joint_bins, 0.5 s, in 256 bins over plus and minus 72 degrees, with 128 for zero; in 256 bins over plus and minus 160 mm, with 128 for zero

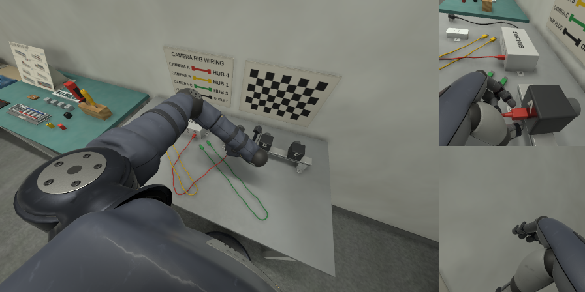R joints 2 45 23 141 32 -63 80, 499 -329 455, 76 47 -45, 64 -66 39, 96, tips 15 -12 123, 21 106 124, 4 106 125, -13 107 122, -28 104 102. L joints 76 22 -120 93 44 -105 -149, 541 239 105, 67 25 -70, 35 -94 0, 12, tips 13 -29 123, 16 -67 126, 7 -44 65, -10 -42 58, -22 -41 52. Torso joints 841. Base. Head 34 53. Camera 111 42 694, 50 34 -80, 56 -83 0

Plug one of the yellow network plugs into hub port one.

128 128 128 128 128 128 128 255 128 128 128 128 128 128 128 128 128 128 128 128 128 128 128 135 132 124 139 134 126 134 50 129 130 129 128 127 128 128 128 131 128 128 132 128 129 132 128 128 128 128 128 128
